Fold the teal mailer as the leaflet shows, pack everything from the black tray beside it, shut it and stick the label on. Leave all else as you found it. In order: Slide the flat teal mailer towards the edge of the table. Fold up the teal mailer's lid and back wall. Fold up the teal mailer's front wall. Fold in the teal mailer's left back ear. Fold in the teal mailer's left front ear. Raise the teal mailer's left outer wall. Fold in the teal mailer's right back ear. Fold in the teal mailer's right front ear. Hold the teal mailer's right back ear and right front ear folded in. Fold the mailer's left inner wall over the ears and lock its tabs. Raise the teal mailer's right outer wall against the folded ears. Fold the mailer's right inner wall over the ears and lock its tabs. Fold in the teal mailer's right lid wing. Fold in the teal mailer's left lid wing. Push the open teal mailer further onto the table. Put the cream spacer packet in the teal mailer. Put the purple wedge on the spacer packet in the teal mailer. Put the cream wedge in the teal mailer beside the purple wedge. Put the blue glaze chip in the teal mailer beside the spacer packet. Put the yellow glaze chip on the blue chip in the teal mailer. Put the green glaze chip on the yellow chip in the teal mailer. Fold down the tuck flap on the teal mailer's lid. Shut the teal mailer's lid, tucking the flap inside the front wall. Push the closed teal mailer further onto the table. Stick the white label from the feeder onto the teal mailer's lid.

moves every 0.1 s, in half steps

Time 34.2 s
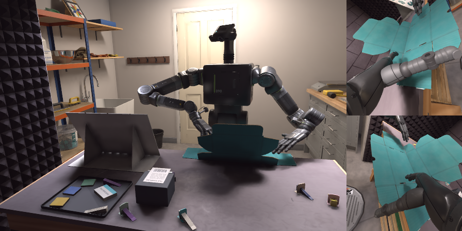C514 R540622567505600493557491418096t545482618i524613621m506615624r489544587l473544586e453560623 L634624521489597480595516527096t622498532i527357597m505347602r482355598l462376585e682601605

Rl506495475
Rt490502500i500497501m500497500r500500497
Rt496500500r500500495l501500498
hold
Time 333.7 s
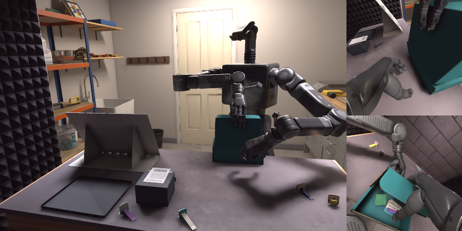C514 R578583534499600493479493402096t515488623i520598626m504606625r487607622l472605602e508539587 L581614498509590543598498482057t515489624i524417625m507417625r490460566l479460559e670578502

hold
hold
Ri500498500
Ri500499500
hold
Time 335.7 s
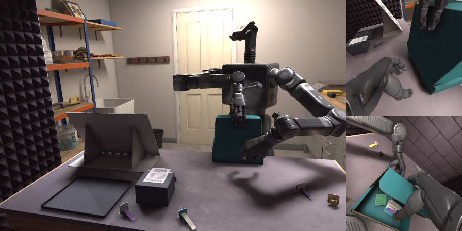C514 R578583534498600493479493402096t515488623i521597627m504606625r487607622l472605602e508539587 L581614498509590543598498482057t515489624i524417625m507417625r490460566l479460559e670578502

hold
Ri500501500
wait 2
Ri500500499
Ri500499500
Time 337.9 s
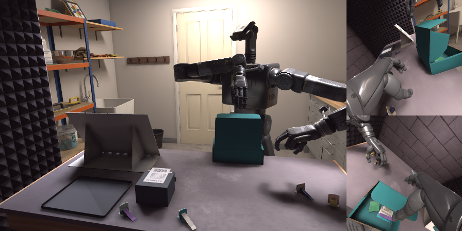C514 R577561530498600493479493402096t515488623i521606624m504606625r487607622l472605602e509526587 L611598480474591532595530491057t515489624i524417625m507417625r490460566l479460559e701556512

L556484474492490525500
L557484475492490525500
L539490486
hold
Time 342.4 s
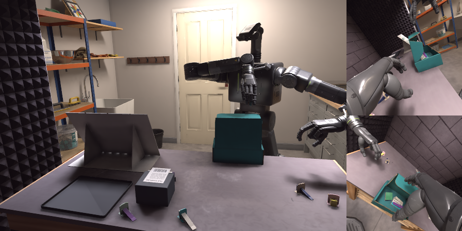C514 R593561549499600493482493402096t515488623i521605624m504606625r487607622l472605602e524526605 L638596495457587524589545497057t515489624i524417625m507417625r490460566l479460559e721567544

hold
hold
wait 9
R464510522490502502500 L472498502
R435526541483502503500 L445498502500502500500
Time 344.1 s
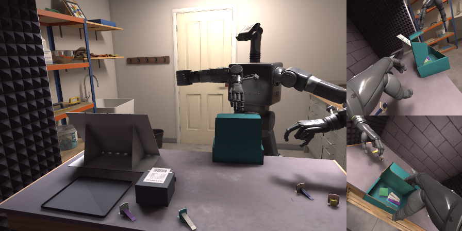C514 R582573556497598482480481404096t515488623i521605624m504606625r487607622l472605602e513537616 L624596495458587526590544496057t515489624i524417625m507417625r490460566l479460559e715565535

R500606496 L456498498499502502500
R498602486497500501500
R494598472
R490596462e513554497
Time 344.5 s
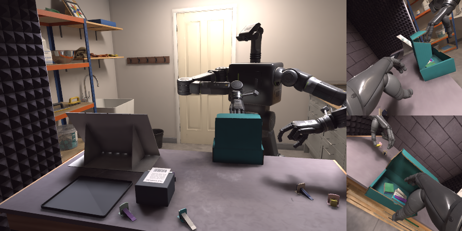C514 R581596552496598480481479404096t515488623i521605624m504606625r487607622l472605602e514550616 L617596495458587526589545494057t515489624i524417625m507417625r490460566l479460559e712567533

R489596456e516548495
R489590454e519548494
R489562454e518534491
R489528454e515514488
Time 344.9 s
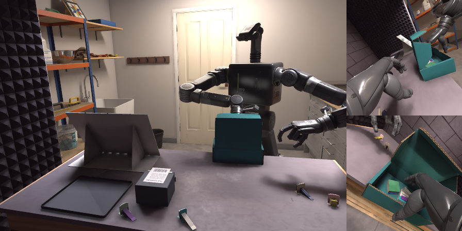C514 R579613543496598480481480404096t515488623i521605624m504606625r487607622l472605602e517558615 L617596495458587526589545494057t515489624i524417625m507417625r490460566l479460559e712567533

R488506453498502499500e516498481
R490500453
R489498452498504499500
R488496453t500501501
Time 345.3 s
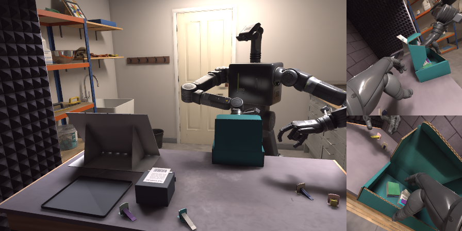C514 R578614535496598480480479404096t515487622i521605624m504606625r487607622l472605602e519558612 L617596495458587526589545494057t515489624i524417625m507417625r490460566l479460559e712567533

R488498453500502500500
R488498453500502500500
R488498453500504500500t501503501
R488498458e520494479
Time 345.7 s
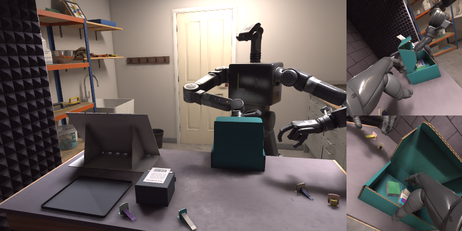C514 R575614524496598480478480405096t515487623i521605624m504606625r487607622l472605602e522558609 L617596495458587526589545494057t515489624i524417625m507417625r490460566l479460559e712567533

R493498474
R496496489
hold
hold
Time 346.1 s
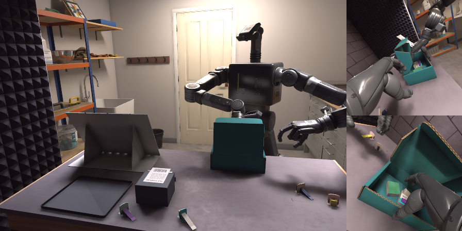C514 R574614520495598480477480405096t516489623i521605624m504606625r487607622l472605602e524557607 L617596495458587526589545495057t515489624i524417625m507417625r490460566l479460559e712567533

Rt499500500
hold
hold
L501498503
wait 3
R503480517
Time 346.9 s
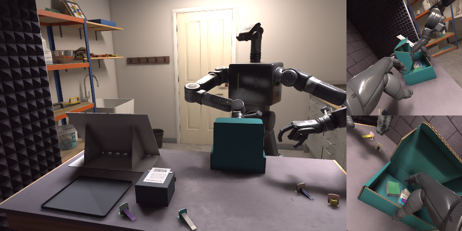C514 R574614521495598480477480405096t515488623i521605624m504606625r487607622l472605602e524557607 L617596495458587526589545495057t515489624i524417625m507417625r490460566l479460559e712567533

R506460532t501500500
R509448540498502499500
R507448539e486472506
R508448538
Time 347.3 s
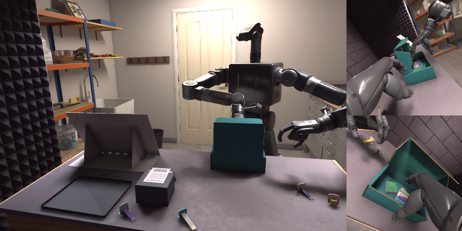C514 R576605527496598479476479405096t515488623i521605624m504606625r487607622l472605602e521553609 L617596495458587526589545495057t515489624i524417625m507417625r490460566l479460559e712567533

R508446538
R508446538502500501500
R508442538
R509422536e493452501
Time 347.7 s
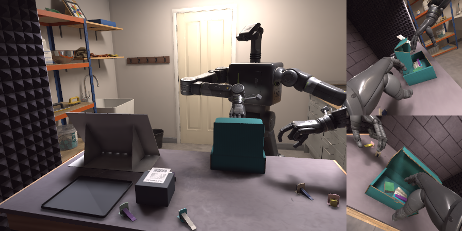C514 R577595534495598480476479405096t515488623i521605624m504606625r487607622l472605602e518548610 L617596495458587526589545495057t515489624i524417625m507417625r490460566l479460559e712567533

R508404533e493436501
R504404520503500499500
R501422507 L498498504
R499434497504500500500 L483498507
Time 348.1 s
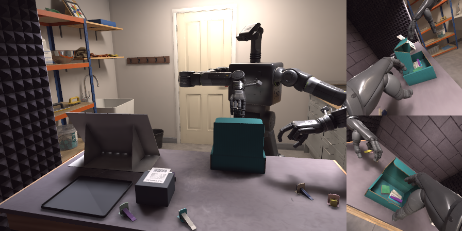C514 R578577537496598481476481405096t515488623i521605624m504606625r487607622l472605602e517537611 L617596495458587526589545495057t515489624i524417625m507417625r490460566l479460559e712567533

R497436492 L466500510
R491440469503500499500 L455502513
R485448445 L455502513500502500500e476512486
R482468433 L463500511
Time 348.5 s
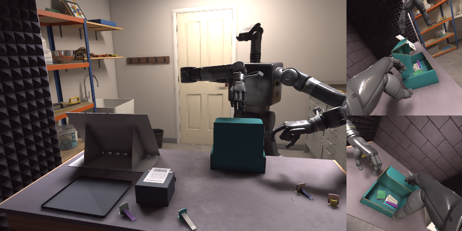C514 R576566530496598483476483405096t515488623i521605624m504606625r487607622l472605602e519531609 L609597497458587526589545494057t515489624i524417625m507417625r490460566l479460559e708569531

R483486436 L473498509
R483496440500500500500e522496479 L478498509
R485500441 L480496508
R480508425 L480496508
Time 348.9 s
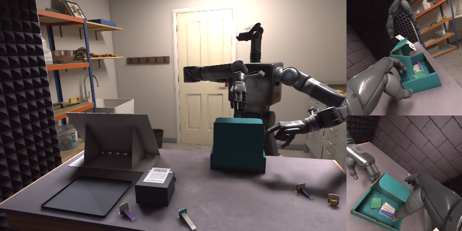C514 R573566517496599484476483404096t515488623i521605624m504606625r487607622l472605602e523530605 L605597498458587526589545494057t515489624i524417625m507417625r490460566l479460559e705571530

R479524413 L480498508
R485550445503500499500 L486498506
R497568492505500498500
R502552514
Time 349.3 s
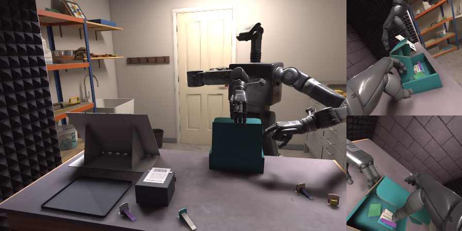C514 R571576508497599487476487404096t515488623i521605624m504606625r487607622l472605602e528536600 L602597498458587526589545494057t515489624i524417625m507418625r490460566l479460559e703572529

R502522514
hold
Lm499499500
hold
R498500508e496492503 L500498504m500499500
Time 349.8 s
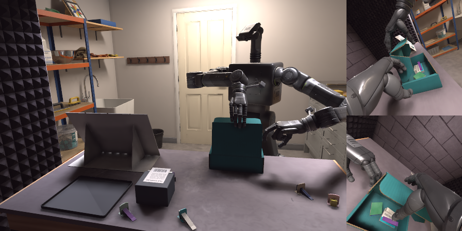C514 R571578509497599486476486404096t515488623i521605624m504606625r487607622l472605602e527537601 L602597498458587526589545494057t515489624i524417625m506417625r490460566l479460559e704572529

R497500519 L500498509
R495498527503500499500 L500500513
R499494529505500498500 L500500513
R502496528505500498500 L501504512
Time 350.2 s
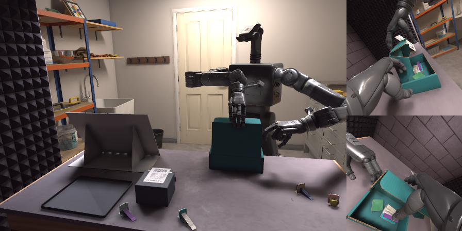C514 R571578513497599488476488404096t515488623i521605624m504606625r487607622l472605602e525536603 L602597500458587526589545494057t515489624i524417625m506417625r490460566l479460559e705572529

R505500525 L503506513
R505502525504500500500 L503508513
R506502523507500499500 L502510514
R506504523507500499500 L502510514
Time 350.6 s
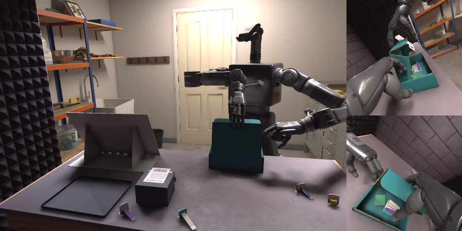C514 R572578517498600491476491403096t515488623i521606624m504606625r487607622l472605602e524536604 L603599502458587526589545494057t515489624i524417625m506417625r490460566l479460559e706572530

R505506525 L503508513
R505510525 L503508513
R505510525 L503510513
R504508520 L501508512
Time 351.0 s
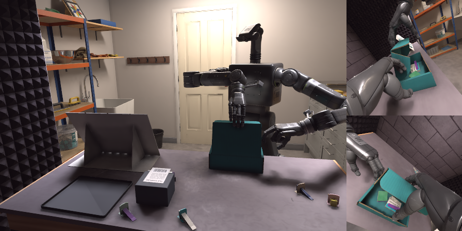C514 R573580521498600493476493403096t515488623i521606624m504606625r487607622l472605602e523537605 L604601504458587526589545494057t515489624i524417625m506417625r490460566l479460559e707573532

hold
Ri500499500
R501500503
hold
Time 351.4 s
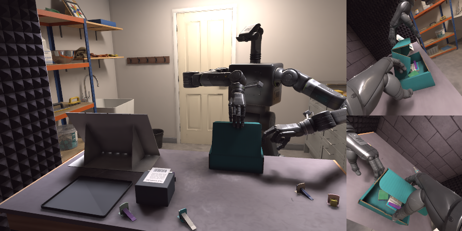C514 R573581522498600493476493403096t515488623i521604625m504606625r487607622l472605602e522537605 L604602504458587526589545494057t515489624i524417625m506417625r490460566l479460559e707573532

hold
hold
Ri500503499
Ri500504499
hold
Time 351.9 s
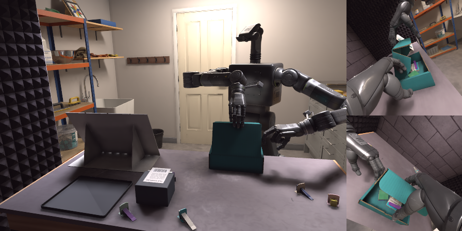C514 R573581522498600493476493403096t516488623i521604625m504606625r487607622l472605602e522537605 L604602504458587526589545494057t515489624i524417625m506417625r490460566l479460559e707573532

Ri500502499
hold
R500500509 L500502504
R501506516i500499500 L500506509
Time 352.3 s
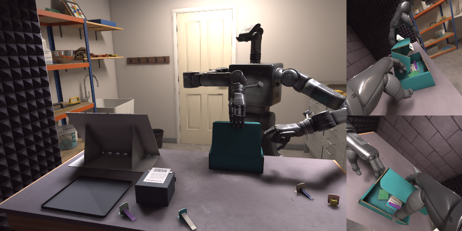C514 R573581522498600493476493403096t516488623i521608623m504607625r487607622l472605602e522537605 L604602504458587526589545494057t515489624i524417625m506417625r490460566l479460559e707573532

R501512521i500498501 L501510512
R503514521 L501510512
R504514520i500497502 L501512512
R504516518 L502510510
